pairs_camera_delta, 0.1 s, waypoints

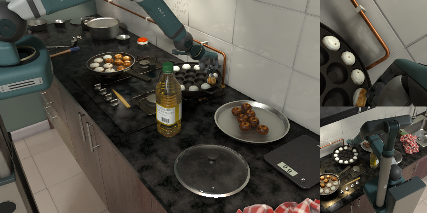R 223 -136 1317, 27 83 49, 77 -49 40, 0, tips 21 44 80, 17 48 124, 6 44 74. Base. Camera 708, -3 -84 -55

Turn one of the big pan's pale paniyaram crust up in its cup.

position x=-4 y=+2 z=+17 rotation rx=+0.0 ry=-0.6 rz=-0.5 thumb thumb_x=+0 thumb_y=+0 thumb_z=+0 index index_x=-1 index_y=+0 index_z=+0 middle middle_x=+0 middle_y=+0 middle_z=+0 | base forward=+0 left=+0 turn_left=+0.0
